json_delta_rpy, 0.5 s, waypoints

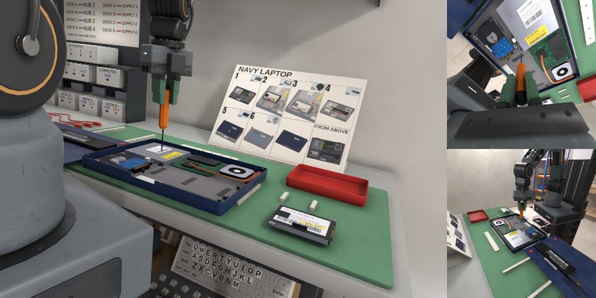R 429 177 176, 0 0 -100, 97 -23 1, 18. Base. Camera -6 -317 257, 78 57 -27, 62 -78 12

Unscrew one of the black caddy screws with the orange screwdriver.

{"arm": {"position": {"x": -9.8, "y": 25.4, "z": -14.0}, "rotation": {"roll": 0.4, "pitch": 0.2, "yaw": -35.7}, "grip": 0.10}, "base": {"forward": 0.4, "left": 0.0, "turn_left": 0.0}}
